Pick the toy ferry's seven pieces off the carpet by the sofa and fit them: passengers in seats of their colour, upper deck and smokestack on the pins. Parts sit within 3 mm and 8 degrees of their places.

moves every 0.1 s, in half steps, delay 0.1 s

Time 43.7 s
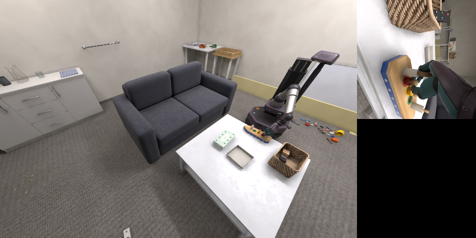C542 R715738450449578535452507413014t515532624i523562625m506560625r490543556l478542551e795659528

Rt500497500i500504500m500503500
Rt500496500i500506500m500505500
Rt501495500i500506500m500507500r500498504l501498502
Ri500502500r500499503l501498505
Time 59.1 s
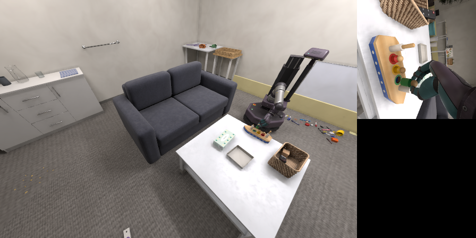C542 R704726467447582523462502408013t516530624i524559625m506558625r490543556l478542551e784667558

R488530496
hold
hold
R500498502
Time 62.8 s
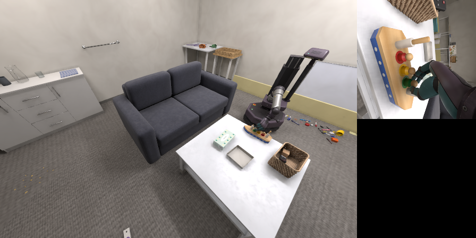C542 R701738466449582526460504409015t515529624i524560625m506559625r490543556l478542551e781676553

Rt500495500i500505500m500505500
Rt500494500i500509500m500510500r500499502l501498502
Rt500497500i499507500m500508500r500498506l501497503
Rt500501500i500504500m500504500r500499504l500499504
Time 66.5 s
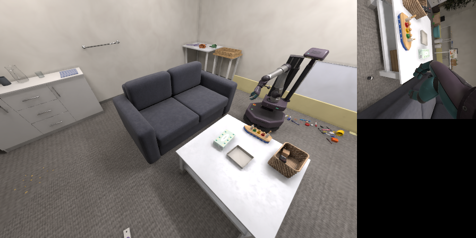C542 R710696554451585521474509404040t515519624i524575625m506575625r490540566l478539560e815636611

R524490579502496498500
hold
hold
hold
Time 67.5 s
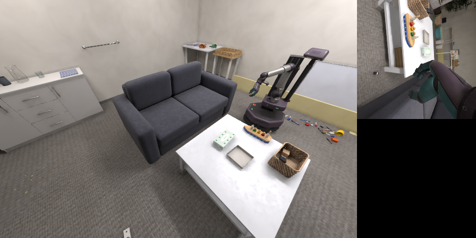C542 R714694567452585521476511404040t515519624i524575625m506575625r490540566l478539560e825635610

R500498502 B501494472
B501492465
B500491459
B501489453
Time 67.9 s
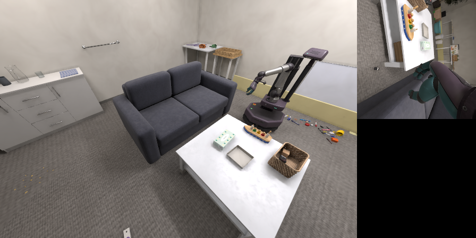C542 R708694578453585525469511406040t515519624i524575625m506575625r490540566l478539560e823635613

B501488447
B501487441
B501486435
B501485430
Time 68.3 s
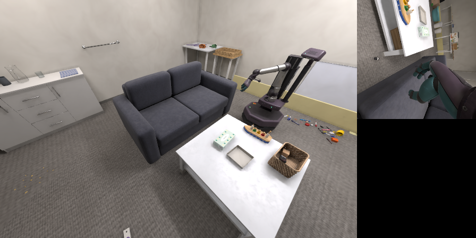C542 R698694604458585532453511412040t515519624i524575625m506575625r490540566l478539560e816635620

B501483426
B500482423
B500482419
B501482416
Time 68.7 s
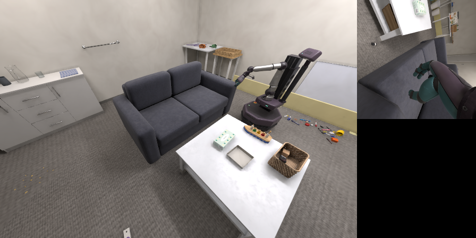C542 R693694634465585540438511422040t515519624i524575625m506575625r490540566l478539560e813635627

B501481413
B501480412
B501480411
B501480411
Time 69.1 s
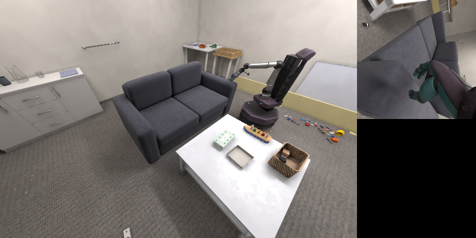C542 R696694680477585548419511442040t515519624i524575625m506575625r490540566l478539560e808635641

B501481410
B500481411
B500481412
B501480415
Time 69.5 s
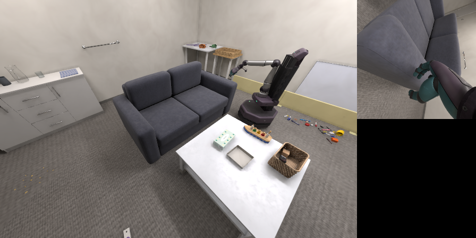C542 R707694715489585551408511462040t515519624i524575625m506575625r490540566l478539560e808635650

B501481417
B501482420
B501483423
B501484427
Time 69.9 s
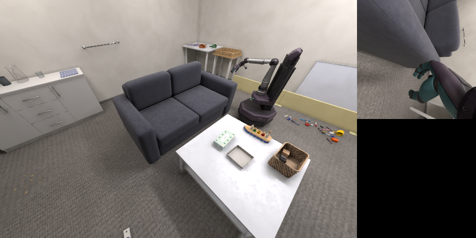C542 R728694748501585553402511485040t515519624i524575625m506575625r490540566l478539560e810635662

B501485432
B501486437
B501487442
B501489448
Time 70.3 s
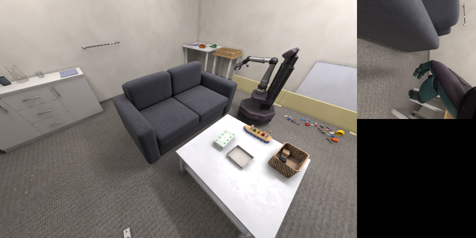C542 R750694772511585551401511505040t515519624i524575625m506575625r490540566l478539560e814635671

B500490454
B500491461
B501493467
B501495474
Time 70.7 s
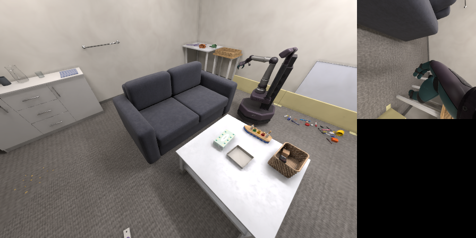C542 R768694785518585549402511518040t515519624i524575625m506575625r490540566l478539560e818635676

B501496481
B500497489
hold
hold
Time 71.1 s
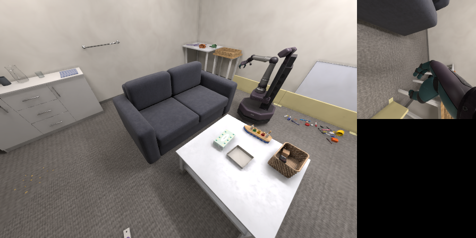C542 R776694790521585548403511524040t515519624i524575625m506575625r490540566l478539560e819635678

hold
hold
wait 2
B502497502
B505494504
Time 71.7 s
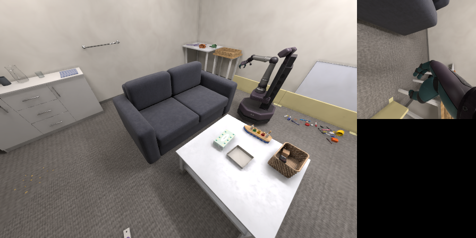C542 R777694790521585548404511524040t515519624i524575625m506575625r490540566l478539560e820635678

B507490506
B509487508
B511484511
B514481513
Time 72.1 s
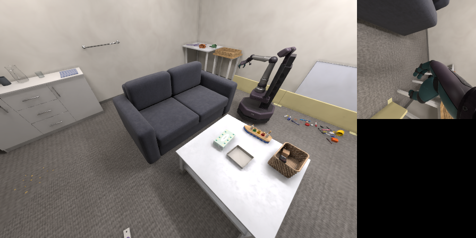C542 R774694794520585549403511522040t515519624i524575625m506575625r490540566l478539560e820635684

B516478515
B518475517
B520473519
B522470520
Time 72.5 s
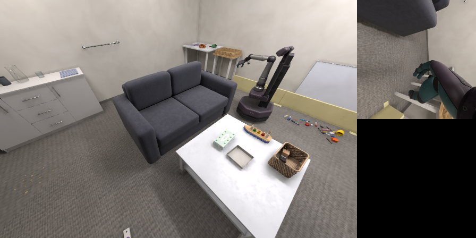C542 R769694803518585550402511518040t515519624i524575625m506575625r490540566l478539560e819635696

B525467522
B527464524
B529462527
B530459528
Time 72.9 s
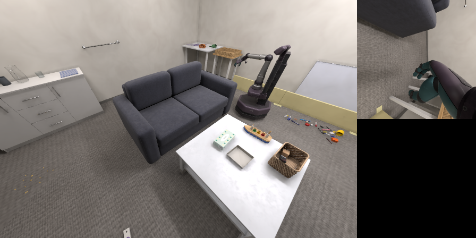C542 R762694814515585551401511512040t515519624i524575625m506575625r490540566l478539560e818635709

B532457530
B534455531
B536453533
B537450534
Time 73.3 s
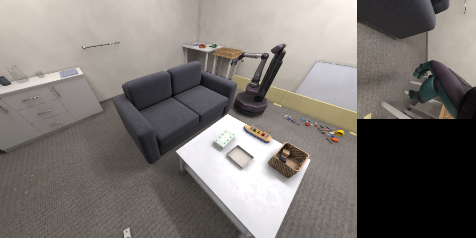C542 R750694830511585552401511504040t515519624i524575625m506575625r490540566l478539560e815635729

B539448535
B540447536
B542445538
B543444539
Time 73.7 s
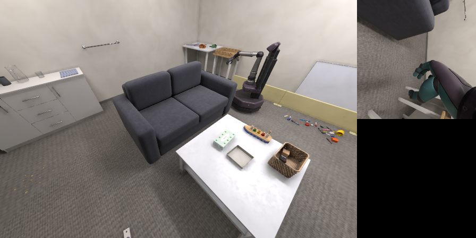C542 R732694850505585553401511493040t515519624i524575625m506575625r490540566l478539560e806635760

B545442540
B545441541
B546440542
B547439542
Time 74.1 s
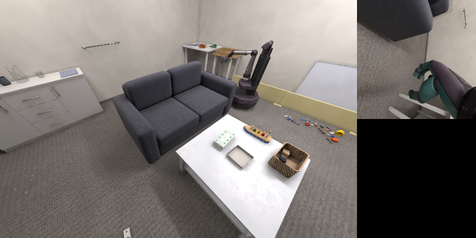C542 R714694865500585553402511483040t515519624i524575625m506575625r490540566l478539560e799635781

B548438543
B548437543
B549437544
B549436544
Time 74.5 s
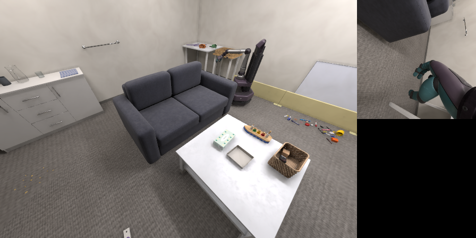C542 R690694882493585552405511471040t515519624i524575625m506575625r490540566l478539560e784635808

B549436544
B549436544
B550436545
B550436545
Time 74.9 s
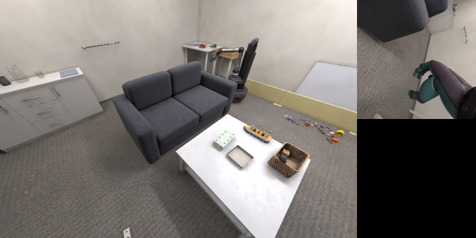C542 R664694895487585551409511459040t515519624i524575625m506575625r490540566l478539560e767635835

B549436544
B548437543
B548438543
B547439543
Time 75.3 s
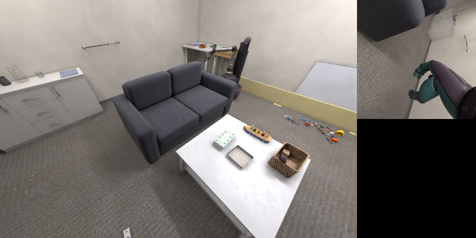C542 R636694906480585549415511448040t515519624i524575625m506575625r490540566l478539560e745635858

B547439542
B546440541
B545442540
B543443540
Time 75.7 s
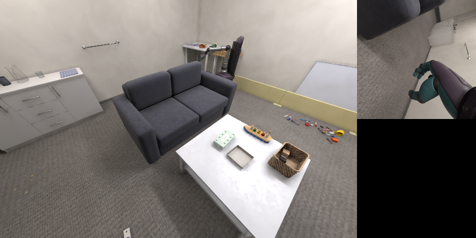C542 R608694912475585546422511438040t515519624i524575625m506575625r490540566l478539560e722635878

B542444539
B541446537
B540448536
B538450535
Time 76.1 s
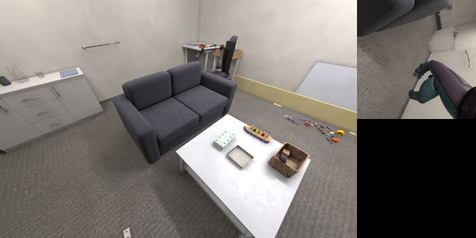C542 R579694915469585543431511429040t515519624i524575625m506575625r490540566l478539560e694635897

B537451534
B535453532
B533456530
B531458528
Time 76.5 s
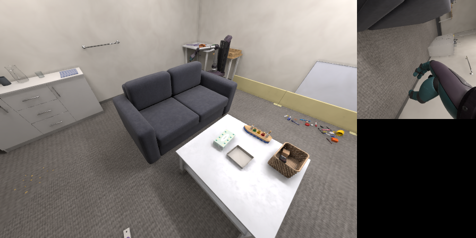C542 R559694915466585540437511423040t515519624i524575625m506575625r490540566l478539560e678635906

B530461527
B528463526
B526466524
B523468521
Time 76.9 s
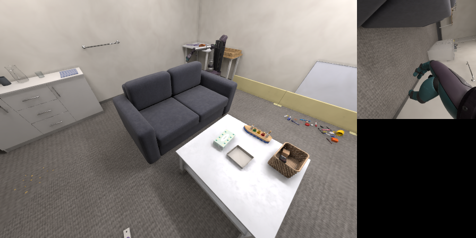C542 R538694913462585537444511418040t515519624i524575625m506575625r490540566l478539560e656635915

B521471519
B519473518
B517476516
B515480514
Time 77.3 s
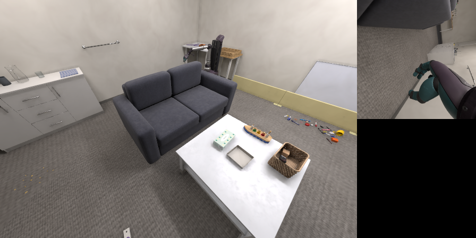C542 R527694911461585535448511415040t515519624i524575625m506575625r490540566l478539560e646635919

B512483512
B510486510
B508489507
B506492505
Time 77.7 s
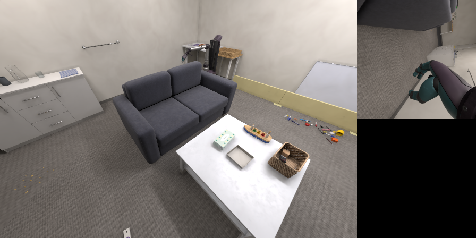C542 R518694910459585533451511413040t515519624i524575625m506575625r490540566l478539560e637635922

B503495503
hold
hold
hold
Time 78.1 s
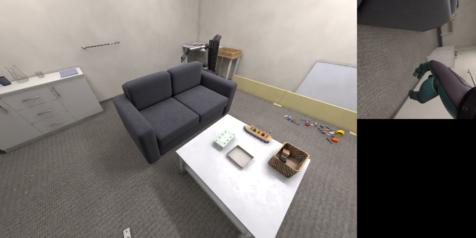C542 R516694909459585533452511413040t515519624i524575625m506575625r490540566l478539560e635635922

hold
hold
B502498501
B504496503
B508493505
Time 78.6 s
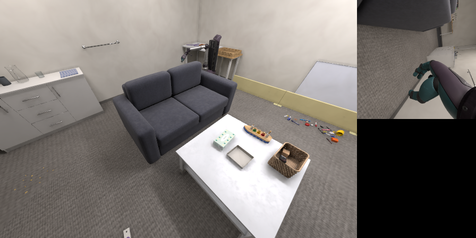C542 R516694909459585533452511413040t515519624i524575625m506575625r490540566l478539560e635635922

B511490506
B514487508
B516484510
B519481512
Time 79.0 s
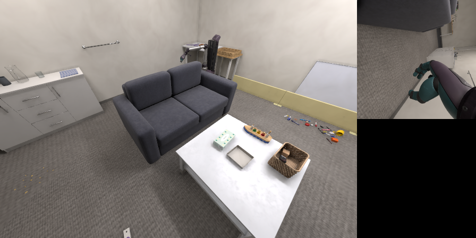C542 R511694908458585532453511412040t515519624i524575625m506575625r490540566l478539560e630635923

B522479513
B525477515
B527474516
B530472518
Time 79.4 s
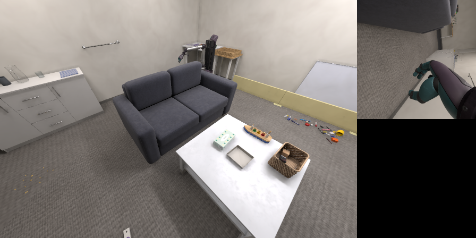C542 R500694904457585531457511410040t515519624i524575625m506575625r490540566l478539560e618635923

B533469520
B535467522
B537465523
B540463523
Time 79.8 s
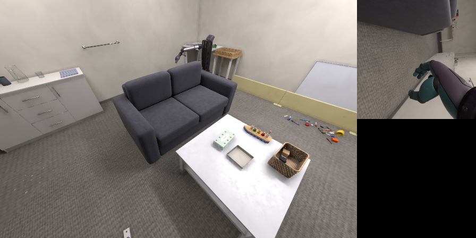C542 R481694897455585528463511408040t515519624i524575625m506575625r490540566l478539560e595635923

B543461525
B545459526
B546458528
B548456529
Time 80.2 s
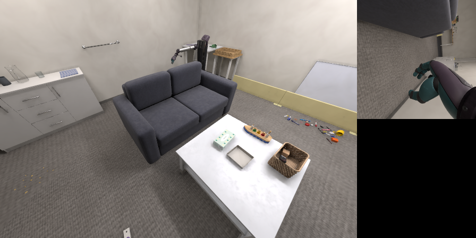C542 R463694888454585525468511406040t515519624i524575625m506575625r490540566l478539560e577635922

B550454530
B552453531
B553452531
B554451532
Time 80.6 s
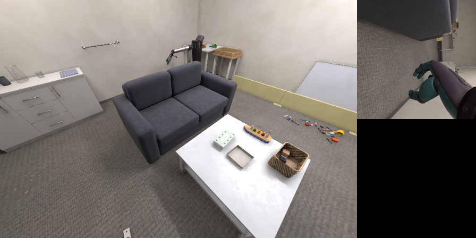C542 R439694875452585521477511403040t515519624i524575625m506575625r490540566l478539560e551635918

B555449533
B556448534
B558447534
B559447535
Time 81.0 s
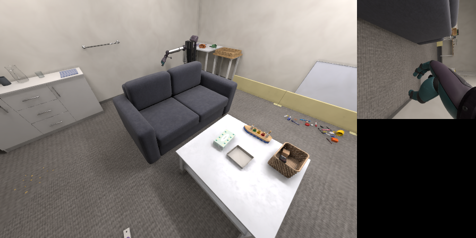C542 R415694858450585516486511402040t515519624i524575625m506575625r490540566l478539560e521635912

B559447535
B559446535
B559446535
B560446536
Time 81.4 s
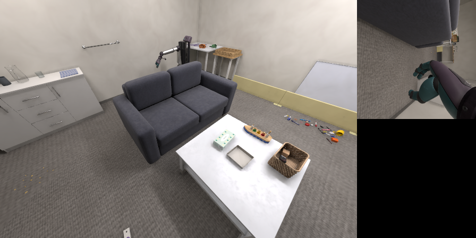C542 R390694837448585511496511401040t515519624i524575625m506575625r490540566l478539560e491635902

B560446536
B560446536
B559446535
B559447535
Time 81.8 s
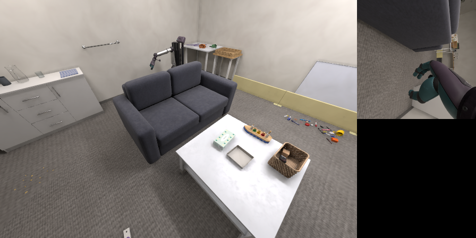C542 R368694814448585506506511401040t515519624i524575625m506575625r490540566l478539560e461635888

B558447534
B557448534
B556448533
B555450533
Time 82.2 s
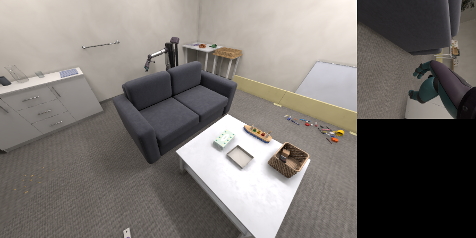C542 R348694789447585501516511402040t515519624i524575625m506575625r490540566l478539560e434635872

B554451532
B552452532
B551453531
B549455529
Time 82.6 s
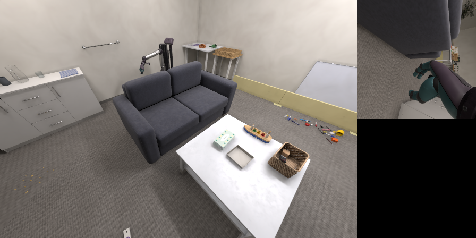C542 R332694764447585496525511404040t515519624i524575625m506575625r490540566l478539560e410635855

B548456528
B546458527
B544460526
B541462525
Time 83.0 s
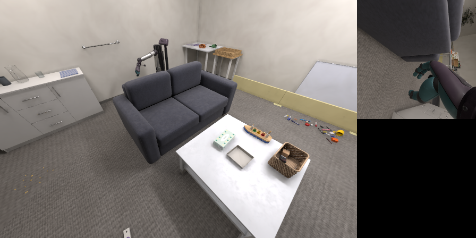C542 R320694741448585492533511406040t515519624i524575625m506575625r490540566l478539560e390635838

B539464524
B536466522
B534468520
B532470519
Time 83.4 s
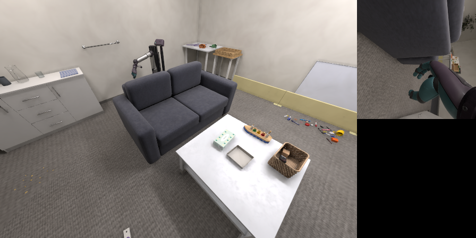C542 R311694721449585488539511409040t515519624i524575625m506575625r490540566l478539560e375635823

B529472518
B526475516
B523478514
B521480513
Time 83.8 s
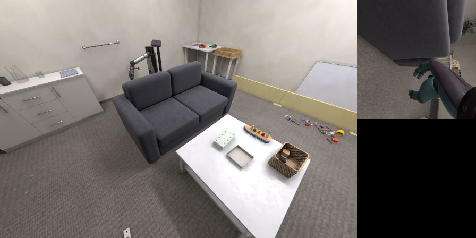C542 R306694706449585485544511411040t515519624i524575625m506575625r490540566l478539560e364635811

B519483511
B516485509
B512489507
B509491506
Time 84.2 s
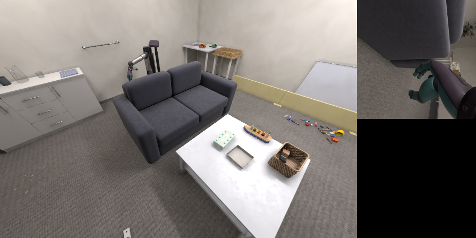C542 R303694696450585484547511412040t515519624i524575625m506575625r490540566l478539560e357635802

B506494504
B504496502
hold
hold
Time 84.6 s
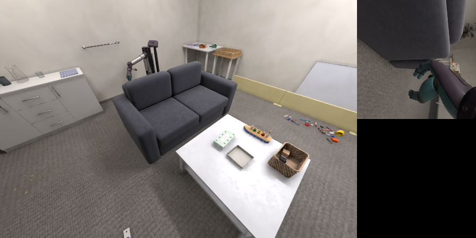C542 R301694692450585483548511413040t515519624i524575625m506575625r490540566l478539560e354635799

hold
B501499501
B502495502
B505490504
